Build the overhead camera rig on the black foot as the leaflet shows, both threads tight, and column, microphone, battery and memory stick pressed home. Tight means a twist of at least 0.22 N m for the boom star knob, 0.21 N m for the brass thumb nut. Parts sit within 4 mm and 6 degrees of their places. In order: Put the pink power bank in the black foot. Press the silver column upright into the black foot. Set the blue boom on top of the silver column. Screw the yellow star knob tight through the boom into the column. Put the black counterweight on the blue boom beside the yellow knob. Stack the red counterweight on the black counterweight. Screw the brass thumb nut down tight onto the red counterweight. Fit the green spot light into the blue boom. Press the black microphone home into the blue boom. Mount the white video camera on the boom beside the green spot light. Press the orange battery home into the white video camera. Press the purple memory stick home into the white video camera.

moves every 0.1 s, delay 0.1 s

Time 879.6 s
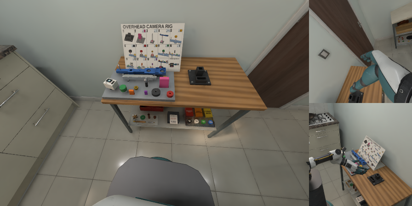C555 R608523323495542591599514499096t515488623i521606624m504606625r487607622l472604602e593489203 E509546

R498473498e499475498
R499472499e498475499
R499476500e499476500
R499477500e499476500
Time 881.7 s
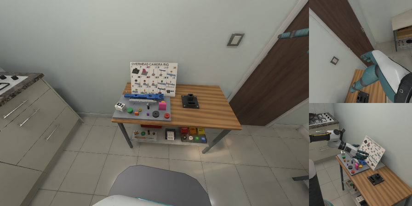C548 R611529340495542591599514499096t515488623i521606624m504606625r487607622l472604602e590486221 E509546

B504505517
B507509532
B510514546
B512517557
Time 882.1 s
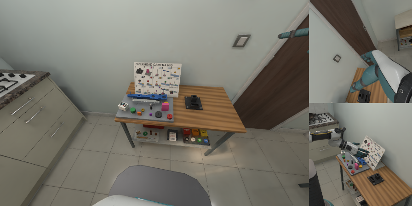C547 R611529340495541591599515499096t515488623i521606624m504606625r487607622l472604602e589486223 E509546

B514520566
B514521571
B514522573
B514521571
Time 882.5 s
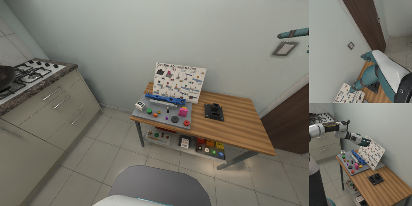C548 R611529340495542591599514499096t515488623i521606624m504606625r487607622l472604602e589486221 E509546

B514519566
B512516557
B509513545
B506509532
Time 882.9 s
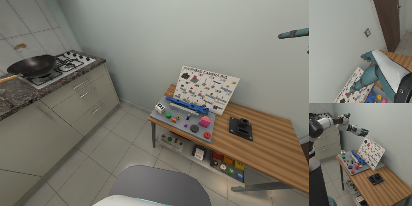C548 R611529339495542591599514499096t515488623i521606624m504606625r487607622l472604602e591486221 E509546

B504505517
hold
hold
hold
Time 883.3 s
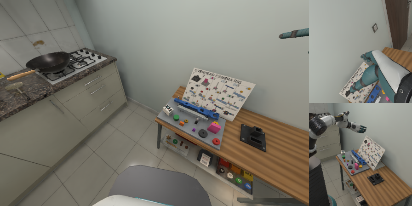C548 R612529339495542591599514499096t515488623i521606624m504606625r487607622l472604602e591486220 E509546

hold
hold
hold
hold
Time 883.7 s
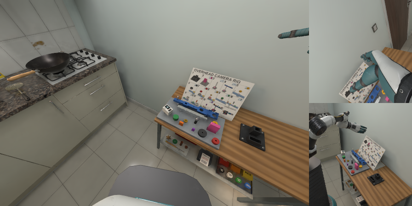C547 R611529340495542591599514499096t515488623i521606624m504606625r487607622l472604602e590486221 E509546

hold
hold
E491498
E467494
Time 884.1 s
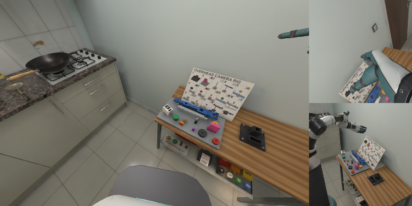C547 R611529340495542591599514499096t515488623i521606624m504606625r487607622l472604602e590486221 E509546

E433487
E401481
E378476
E369474
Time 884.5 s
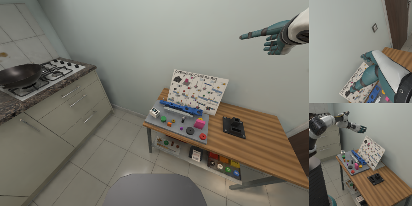C545 R584530361475542587597514521096t515488623i521606624m504606625r487607622l472604602e590487241 E497543

E376475
E398480
E432487
hold
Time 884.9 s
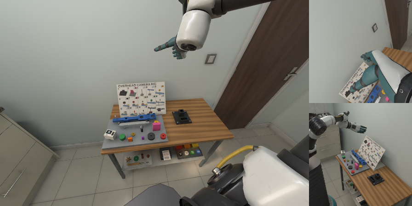C539 R507532384434542563573514567096t515488623i521606624m504606625r487607622l472604602e573489284 E466537

hold
hold
hold
hold
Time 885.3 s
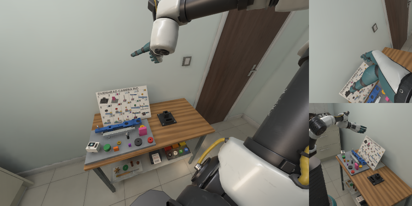C537 R488532384427542554564514576096t515488623i521606624m504606625r487607622l472604602e565489292 E459536

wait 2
R498499498
R497501498498500502500
R494505496496499506500
R491508495493499510500
R488511492490498514500
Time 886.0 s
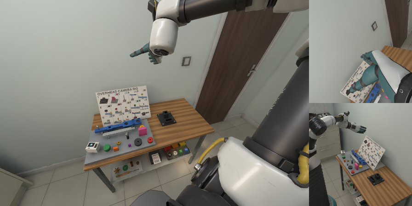C537 R487534383425540552563519575096t515488623i521606624m504606625r487607622l472604602e566490293 E459536

R486513490487498518500
R483514488484498521500
R481514487481498525500
R479512485479499529500
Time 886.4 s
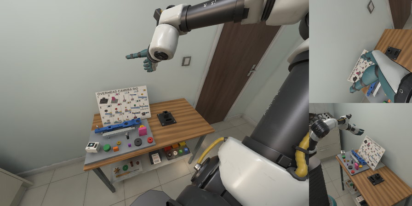C537 R481539379415529544553547571096t515488623i521606624m504606625r487607622l472604602e569494297 E459536

R478509484476500532500
R478505484473501534500
R479501486470502537500
R482497489468504539500
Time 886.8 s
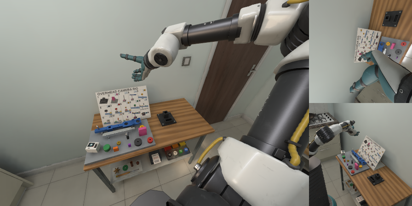C537 R472542373408502539522586546096t515488623i521606624m504606625r487607622l472604602e575503305 E459536

R486493493465505541500
R491491498463507542500
R497490504461509543500
R503491510459510543500
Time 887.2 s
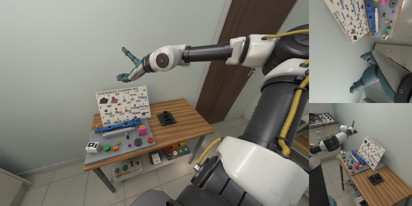C537 R466539371420473554468595499096t515488623i521606624m504606625r487607622l472604602e582517313 E459536

R509496517457511542500
R514503523455513542500
R518511527454514541500
R521520529453515540500
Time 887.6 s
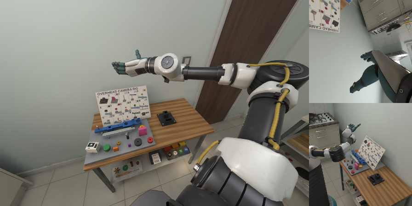C537 R471538379450476583418544463096t515488623i521606624m504606625r487607622l472604602e587537319 E459536

R522530528453515538500
R522541526452516536500
R520550522453516533500
R518557516453516530500
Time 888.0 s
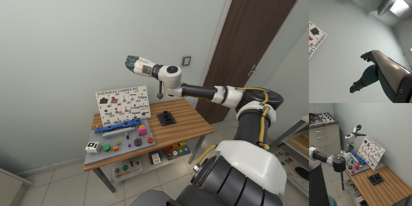C537 R482553392473521594407468480096t515488623i521606624m504606625r487607622l472604602e590559321 E459536

R514562508453515528500e497553493
R509564500455514525500e495549491
R505565493457513522500e495543490
R501564486458512519500e494538489
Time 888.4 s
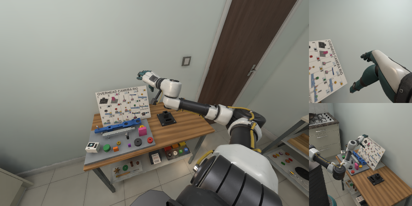C537 R489581395472568568430437534096t515488623i521606624m504606625r487607622l472604602e589580318 E459536

R497558480461511516500e493533489
R495554476463510514500e493530489
R493548473466509512500
R492540473470507510500
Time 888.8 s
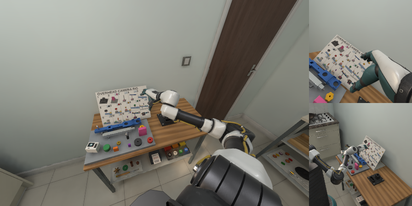C537 R488608386460588526454456577096t515488623i521606624m504606625r487607622l472604602e586596313 E459536

R491535473473506508500
R492528475477504506500
R492521478482503505500
R494515482486502503500
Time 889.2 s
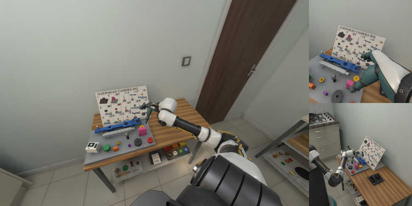C537 R485624374449586495466486593096t515488623i521606624m504606625r487607622l472604602e582605309 E459536

R495509487490501502500
R497505492494501501500
hold
hold
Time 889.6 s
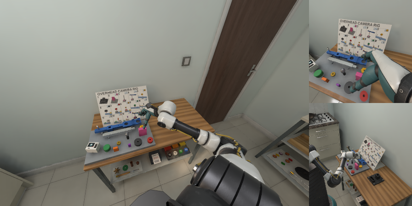C537 R483629368446582482469500595096t515488623i521606624m504606625r487607622l472604602e581609307 E459536

R499498499500500500500
hold
R499498500t500504501i500496501m500495500r500495500l500497502
R498496503t500512501i500488501m500488500r500488500l500491505
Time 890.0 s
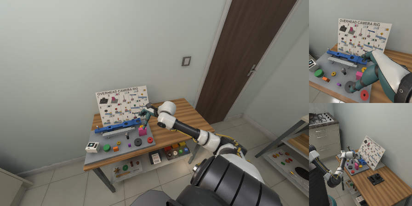C537 R483629368445582482469500595096t515488623i521606624m504606625r487607622l472604602e581608307 E459536

R496494507i500486501m500488500r500488500
R495502509t500512500i500489500m500488500r500488500l501491504
R494514510t500512500i500489500m500488500r500488500l501490503
R495527509t500513500i500489500m500488500r500488500l500489502
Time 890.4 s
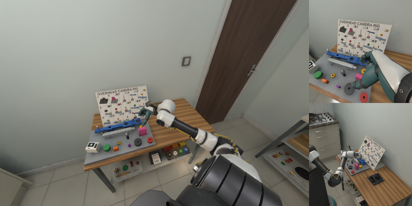C537 R482628370445582482469500595075t515501624i521591626m504592625r488592622l472595607e578611307 E459536

R496533506t500513500i500489500m500488500r500488500l500487501
R498532503t500511500i500489500m500488500r500489500l500489500
R499527501t500504500i500497500m500499500r500495500l500495500
R499521499t502523494i500487497m500494498r500496500l500497500
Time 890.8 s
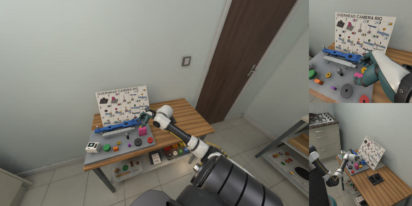C537 R480641373445582482469500595044t515517624i521576626m504576625r488577622l473578610e569621302 E459536

R499515499t500503500i500498500m500497500
R499509499500499500500t501518496i500488498m500492499
Rt499491502i500504501m500500501
R500499499500500500500
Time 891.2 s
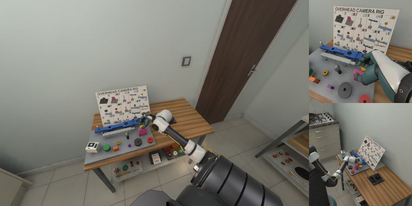C537 R480649374445582482468500595027t516528623i521569625m504572625r488573622l472576609e567625299 E459536

hold
hold
R499505500500501500500
R499512500500502499500
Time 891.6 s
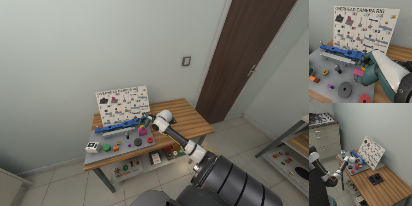C537 R480649374445582482468500595036t515522624i521572625m504572625r488573622l473575610e567625299 E459536

R499514500
R499512499
R500511499
R500510499
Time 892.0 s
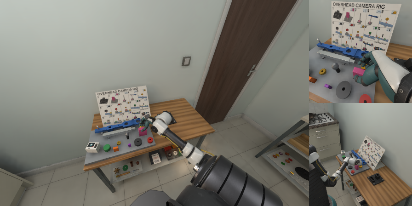C537 R480655374446582482470500595036t515521624i521572625m504572625r488573622l473575610e564628296 E459536

R499505499
hold
hold
hold
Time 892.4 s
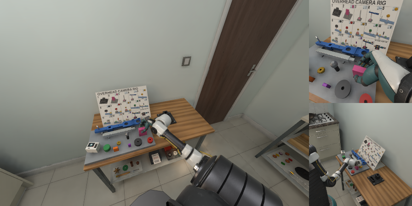C537 R480658374446582482470500595036t515521624i521572625m504572625r488573622l473575610e563629295 E459536

hold
hold
R499497499
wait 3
Rt500505500i500495500m500495500r500495500l500496500
hold
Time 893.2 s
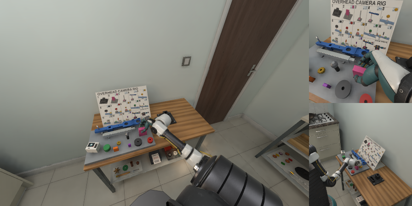C537 R480657374446582482470500595036t515521624i521572625m504572625r488573622l473575610e563629295 E459536

Ri500495500m500495500r500495500l500496500
Rt500503500i500495500m500495500r500495500l500495500
Rt500503500i500495500m500495500r500495500l500495500
Rt500503500i500495500m500495500r500495500l500495500
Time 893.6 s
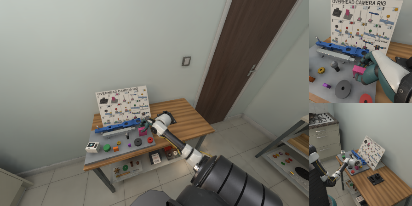C537 R480657374446582482470500595024t515526624i521566625m504566625r488566622l472570610e563629295 E459536

Rt500504500i500495500m500494500r500495500l500494500
Rt500501500i500499500m500499500r500494500l500493500
Rt501509498i500496499m500499499r500498499
Rt501518495i500492497m500497498r500497499
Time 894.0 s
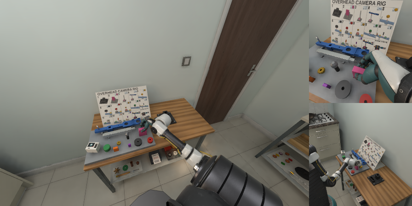C537 R480657374446582482470500595020t515527625i521562626m504562626r487561622l472562610e563629295 E459536

Rt502524492i499489496m500495497r500496499
Rr501496499
R500496499i499487495m500493497r501495498l500498500
R500491498
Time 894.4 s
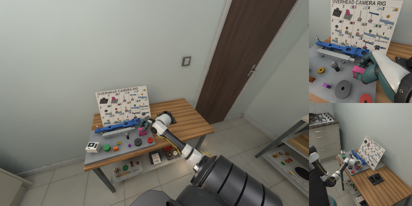C537 R480657374446582482470500595017t516530624i521562625m504562625r487561622l472560610e563629295 E459536

R500485499i500487496
R502481500t501523492m501493498r500496499
R508479504
R518480510
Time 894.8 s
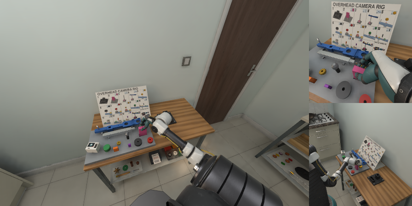C537 R480653374446582483470500595017t516530624i521561626m504561625r487560622l472558610e565627297 E459536

R528481517
R536483522
R541485524
R543486525
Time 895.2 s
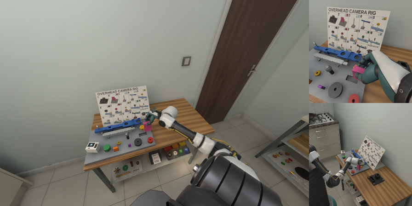C537 R491646381446582482470501595017t516530624i521561626m504561626r487560622l472558610e579612305 E459536

R542488526
R543490527
R544492528
R544494528
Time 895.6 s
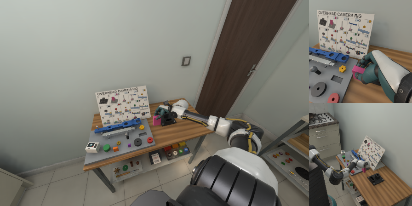C537 R509642392446582482470501595017t516530624i521561626m504561626r487560622l472558610e591585313 E459536

R542497526
R536500522
R529502517
R522505512
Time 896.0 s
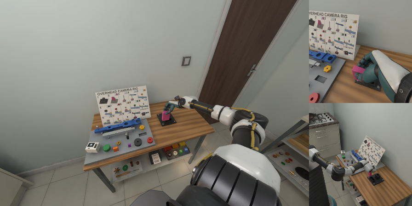C537 R527641404446582483470500595017t516530624i521561626m504561626r487560622l472558610e590579317 E459536

R514508507
R507510503
R502509500
R500504499
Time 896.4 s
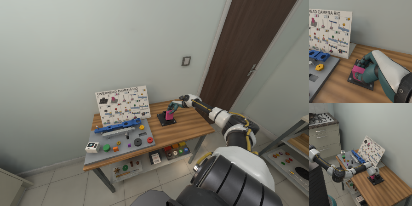C537 R534645408446582482470500595017t516530624i521561626m504561626r487560622l472558610e587587317 E459536

hold
Rt500522492r501495498
hold
hold
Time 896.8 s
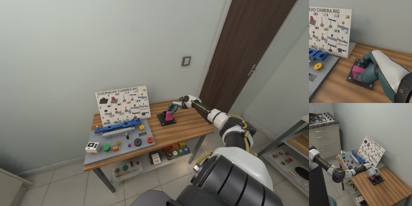C537 R534647408446582482470500595017t516530624i521561626m504561626r487560622l472558610e586589317 E459536

hold
R500497498
hold
R500496498
hold
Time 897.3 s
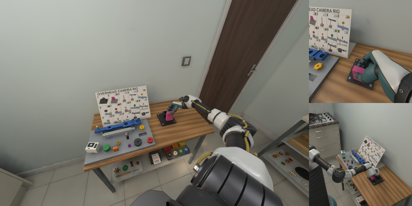C537 R534647408446582482470500595017t516530624i521561626m504561626r488560622l472558610e586588317 E459536

hold
hold
R499500500501499500500
R499501501502497500500
